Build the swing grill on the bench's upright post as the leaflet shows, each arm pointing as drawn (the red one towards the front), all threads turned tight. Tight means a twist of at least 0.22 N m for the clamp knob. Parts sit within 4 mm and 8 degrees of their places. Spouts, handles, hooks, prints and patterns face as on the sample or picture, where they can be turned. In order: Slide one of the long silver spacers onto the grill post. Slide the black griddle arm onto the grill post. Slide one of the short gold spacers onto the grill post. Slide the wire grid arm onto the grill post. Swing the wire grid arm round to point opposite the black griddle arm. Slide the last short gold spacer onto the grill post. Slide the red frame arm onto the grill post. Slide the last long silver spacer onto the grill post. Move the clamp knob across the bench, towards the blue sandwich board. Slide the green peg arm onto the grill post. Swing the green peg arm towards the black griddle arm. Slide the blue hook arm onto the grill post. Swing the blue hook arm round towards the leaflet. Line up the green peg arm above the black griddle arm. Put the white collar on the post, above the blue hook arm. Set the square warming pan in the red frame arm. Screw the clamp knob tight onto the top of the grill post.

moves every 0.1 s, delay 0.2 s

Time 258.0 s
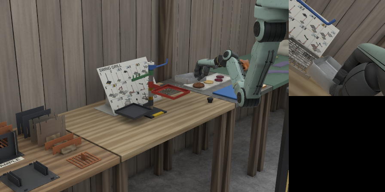C519 R587665826472592528435460565000t520549647i522566650m504562649r484559645e636662715

R480486453500494501500i498479490
R479490453500494501500i497481491
R477493453500494501500
R475496454500495501500
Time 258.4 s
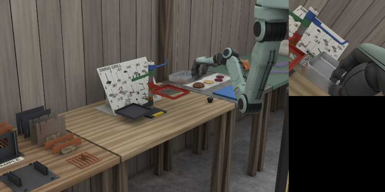C519 R579658806469591527430459559000t522548647i530564650m504562649r484561646e635665704

R474499454500495501500
R474502457500494501500
R476505463500495501500
R479505471500496501500t498528487i498479490
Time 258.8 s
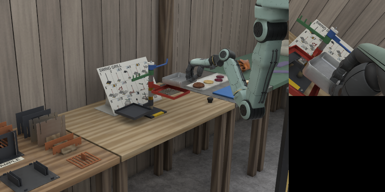C519 R570657788468591525427459555000t521548647i528565650m504562649r484561646e635667695

R486504481
R492503489
R496501495500499501500
Rt498527488i500477489m502490495
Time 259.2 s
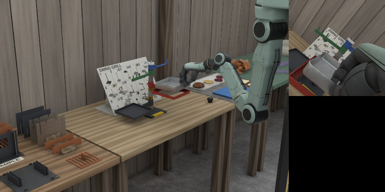C519 R560660774466591523424459550000t520548647i526566650m504562649r484561645e637668686

hold
hold
Ri497480491r500496498
hold
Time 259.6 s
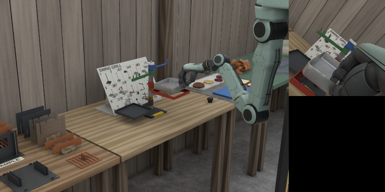C519 R559660774466591523424459550000t521548647i529565650m505563649r484561646e637668686

R501500500
hold
hold
R500500499501500501500
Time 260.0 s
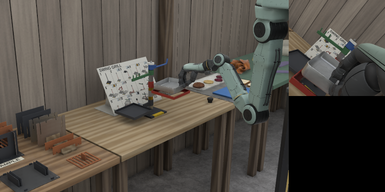C519 R559660774466591523424459550000t521548647i530565650m506563649r483561646e637668686

R500500499502500502500
R500501500502500504500
R501502500502500505500
R501504499503499506500
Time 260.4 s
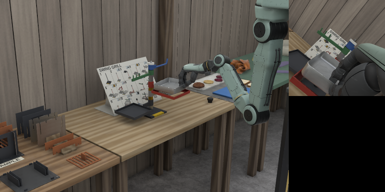C519 R559660773464590524424457549000t521548647i530565650m506563649r483561646e638669684

R500504499503499507500
R500505499503500507500
R501505499503500507500r501495498
R501506499502500506500
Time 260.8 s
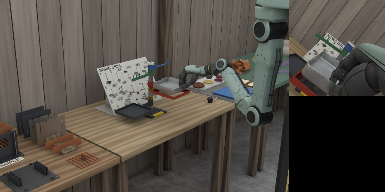C519 R559662773457587526427450547000t521548647i530565650m506562649r483561646e640669680

R501507500502500504500
R501507499502500503500
R502506498
R502503498
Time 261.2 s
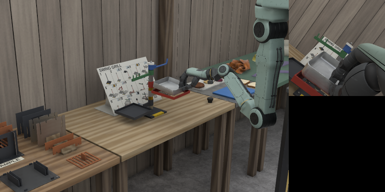C519 R559665773451582529431443545000t521548647i530565650m506562649r483561646e642669675

R502501498500500500500i496479490r501495498
R502500499499500499500
R501500500499500498500
R500500500498500498500
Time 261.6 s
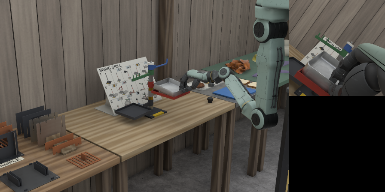C519 R560667773450582529432442545000t522547647i532564650m506562649r483561646e643669673

R499500500497500497500
R498500500497499496500
R498500501498499497500
R499501501498500497500
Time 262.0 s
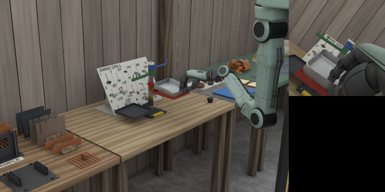C519 R560667773454585526430447548000t522547648i534564650m506562649r484560646e642669676

R499501501498500497500t496529487m500492495r501494498
R499501501499499498500
R499501500499499499500i492479489r501494497
R499501500
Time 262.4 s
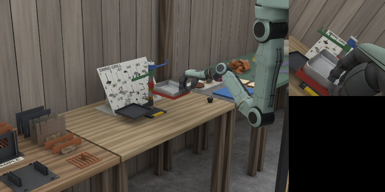C519 R559668773458588524427452549000t522547648i534564650m506562649r484560646e640669678

hold
hold
hold
hold
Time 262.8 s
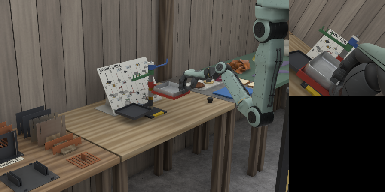C519 R559668773459588522426454549000t519547647i527564650m505562649r483560646e640669679

R499500500
R498500498500502501500
R498500497
R497500497501502500500t500528488m501490495r502493497
R496500496501503500500
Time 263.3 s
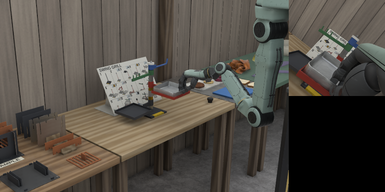C519 R559668773459588522427453550000t519547647i527564650m505562649r483561646e640669679

R497500496500503501500
R497500497500502501500
R498500498
R499500499
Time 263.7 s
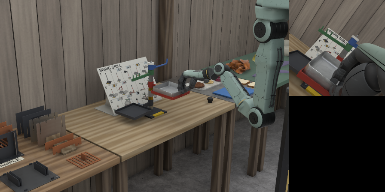C519 R557668771460588524429453553000t519547647i527564650m505562649r484560646e641669677

hold
hold
R500500500500501500500t500514495i499488496m500495498r500497498
R500499500t500501500i500499500m500499500r500500501
R499497500t500499500i500501500m500501500r500501500
